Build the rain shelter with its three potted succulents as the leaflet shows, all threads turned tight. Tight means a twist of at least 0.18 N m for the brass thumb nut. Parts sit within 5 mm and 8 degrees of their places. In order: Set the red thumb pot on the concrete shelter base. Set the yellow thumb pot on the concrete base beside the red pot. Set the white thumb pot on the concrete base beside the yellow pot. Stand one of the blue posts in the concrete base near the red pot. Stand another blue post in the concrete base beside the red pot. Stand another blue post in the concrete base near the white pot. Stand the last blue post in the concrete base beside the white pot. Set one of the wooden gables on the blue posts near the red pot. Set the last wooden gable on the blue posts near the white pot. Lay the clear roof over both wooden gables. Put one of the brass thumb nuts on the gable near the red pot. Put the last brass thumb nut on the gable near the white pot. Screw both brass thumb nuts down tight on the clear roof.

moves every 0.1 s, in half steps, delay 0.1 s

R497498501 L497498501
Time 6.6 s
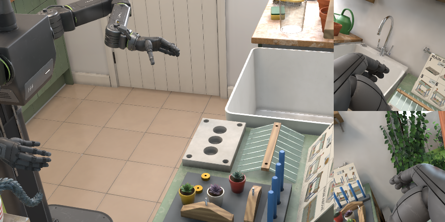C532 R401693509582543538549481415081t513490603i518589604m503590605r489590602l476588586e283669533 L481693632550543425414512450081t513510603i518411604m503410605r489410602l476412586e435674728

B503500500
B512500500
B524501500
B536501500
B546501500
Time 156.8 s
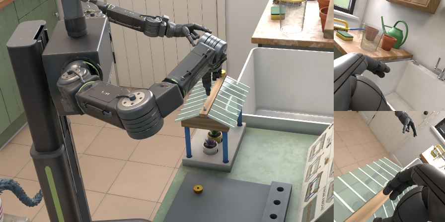C532 R513695574501600501500499600035t512515604i520563605m505564605r491534555l482532550e469663496 L515713707570543442432512427081t513511603i520411604m505410605r492466556l482467551e399680734

R454532366499488502500
R457550374499488502500
R461572386499490502500
R467596404497490501500
R474614422497492501500
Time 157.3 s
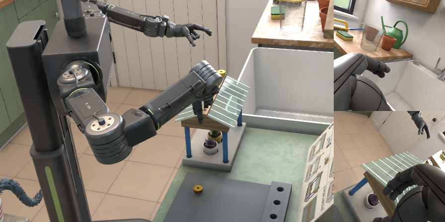C532 R505704549501600501492499600035t512515604i520563605m505564605r491534555l482532550e451671484 L515713707570543442432512427081t513511603i520411604m505410605r492466556l482467551e399680734

R479626441497494501500
R484632456e474522489
R485636468e486520496
R490634476500498500500
R491626485
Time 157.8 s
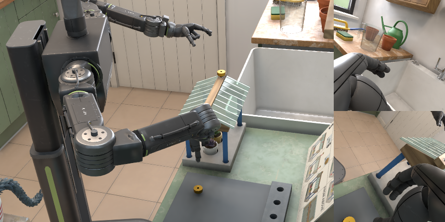C532 R502730538500600500489500599035t512515604i520563605m505564605r491534555l482532550e442676481 L515713707570543442432512427081t513511603i520411604m505410605r492466556l482467551e400680734

R495610491
R495588496
R497564497
R496538498
hold
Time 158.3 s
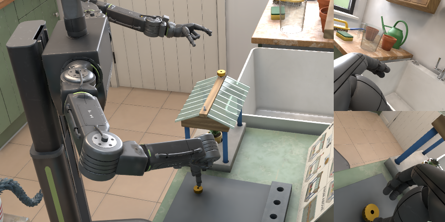C532 R501749537499600501488499599035t512515604i520563605m505564605r491534555l482532550e445681482 L516713707570543442432512427081t513511603i520411604m505410605r492466556l482467551e400680734

hold
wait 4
R499500502
hold
hold
hold
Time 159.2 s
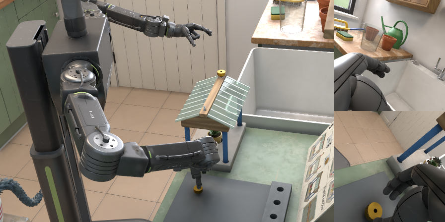C532 R501751537500600500488499599035t512515604i520563605m505564605r491534555l482532550e445681482 L515713707570543442432512427081t513511603i520411604m505410605r492466556l482467551e399680734

R497506501498500499500
R497516501
R497528501
R498538499
R498534499
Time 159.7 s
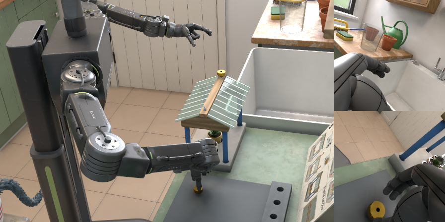C532 R501753537500600500488500599035t512515604i520563605m505564605r491534555l482532550e446682483 L515713707570543442432512427081t513511603i520411604m505410605r492466556l482467551e400680734

R498526499
R498516499
hold
R498502499
hold
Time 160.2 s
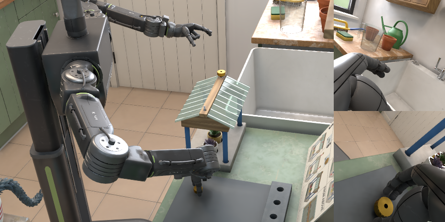C532 R501758537500600500488500599035t512515604i520563605m505564605r491534555l482532550e447684483 L515713707570543442432512427081t513511603i520411604m505410605r492466556l482467551e399680734

hold
R498500499t500506500i500494500m500494500 L499490487504502502500t500495501i500508501m500506500
Rt500511500i500488500m500489500 L502480468510506506500t500489501i500514501m500511500
R498502499i500491500 L508470440519510512500t500488501i500514501m500512500
Rt500505499i500497499m500498499r500500499 L512466414527514518500t500488500i500511500m500512500
Rt501509497i499498498m500498498r500500498l501501498 L516466394532518522500t500488500i500511500m500512500
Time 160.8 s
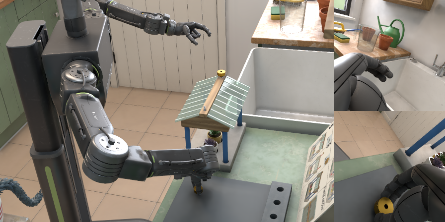C532 R501758537500600500488500599021t512522605i520555606m505556606r491534555l482532550e447684483 L516710701566549443430514430063t513499605i520426606m505422605r492466556l482467551e402676735

R498498499t501512496i499496498m500496497r500500497 L516470383536520524500t500488500i500509500m500512500
R497484501t501510497 L515472381536522524500t500495500i500501500m500502500l501500499
R497466501t501510498i499494499m500494499r500500498l500500498 L513474382537522524500t500491499i500503499m500503499r500500498l501500498
R497446501r500500498 L513474382537522524500t500498500i500502500m500503500r500500499l501500500
R499432502r500500498l500500498 L513472382537522524500i500502500m500503500
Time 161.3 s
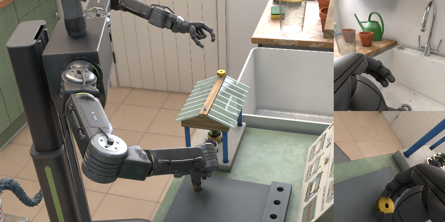C532 R501755537500600500488500599020t513523604i520556605m506557605r492534552l482533547e446683483 L520705679549571450419517444039t513485604i520435605m505433605r492466555l482467549e419673737

R499426502500498500500r500500498l500500498 L513472380537520524500t500495500i500504500m500505500r500500499l500500499
R499422502e494488498 L515474381537520524500t500499500i500501500m500501500r500500501l499500500e674510452
R499420502t500511497m499495498r500501498l500501498e490478494 L516474379536520524500e672480436
R500416504e493476497 L514474378536522524500t500502500l500500501e658424417
R500414504 L514474378537522524500i500499500e640376403
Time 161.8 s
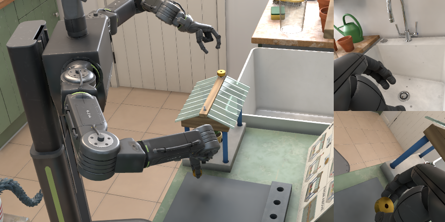C532 R501741537500600499488501599020t513523604i519555605m505556605r492534549l482534544e443680482 L523701656529589464409514460034t513484604i520437605m505437605r492466555l482467550e451677731

R500412506i500495499m500495498r500501498l500501499 L515474382538520523500t500501500e619352387
R499410508500498500500 L515474387540518523500e599354372
R500408511 L515476387538518523500e581370363
R503404514500496500500 L513482391535518521500e563388360
R505402519 L512490399531518519500e546404363
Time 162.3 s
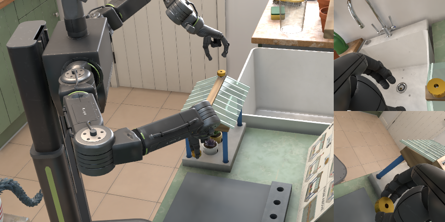C532 R501723538501600499487501599020t513523604i520555605m505556605r492535547l482535543e442676481 L526697633510599486403506476036t513485604i520437605m505436605r492466556l482467550e476652709

R508398527500494500500 L508500423524514515500e530432391
R509396534502494501500 L504506450515508511500e517456423
R514398549500492500500e552460522 L502508475508504506500
R522406568500488500500e567444532
R530430593500484500500e584444544 L498502499
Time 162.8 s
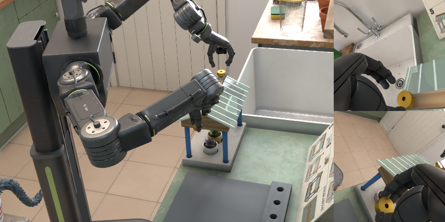C532 R504703544501600500483500599020t513524604i520555605m505556605r492535547l482535543e447671483 L527697620500600500401500484036t513485604i520437605m505436605r492466556l482467550e482638689

R538456611500480500500e596454555
R539484618500480500500e604468567
R539502614500480500500e597480569
R529514590502484501500e573494554
R518520562e547500537
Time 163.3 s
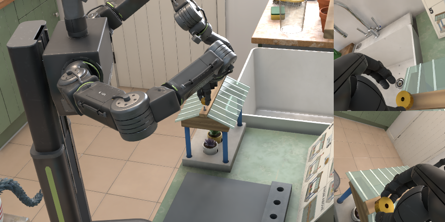C532 R512697565500600499470501595020t513524604i520555605m505556605r492535547l482535543e465662494 L527698620500600500401500484036t513485604i520437605m505436605r492466556l482467550e483638688

R508516534
R501510513501498498500
hold
hold
hold
hold
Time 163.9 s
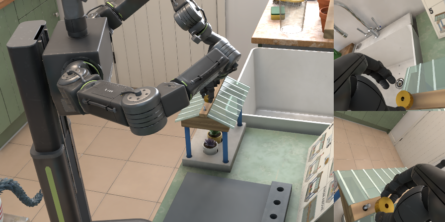C532 R513699571500600500467500594020t513524604i520555605m505556605r492535547l482535543e471662499 L527697620500600500401500484036t513485604i520437605m505436605r492466556l482467550e483638688

hold
R497498503 L497498503
L498498504
Rt499510497r500501500
L498500504
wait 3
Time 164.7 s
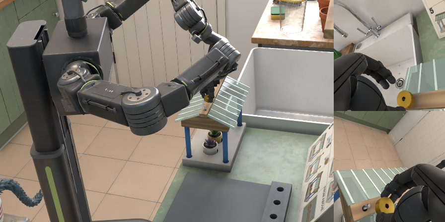C532 R513699571500600500467500594020t512524604i520555605m505557605r492536547l482535543e471662499 L527698620500600500401500484036t513485604i520437605m505436605r492466556l482467550e483638688

hold
R496500500 L497502501
R492502499 L497508501e500498496
R490502498 L498512499e500496496
R490502498 L498514499e499494493
R492500499 L498514499e500494494
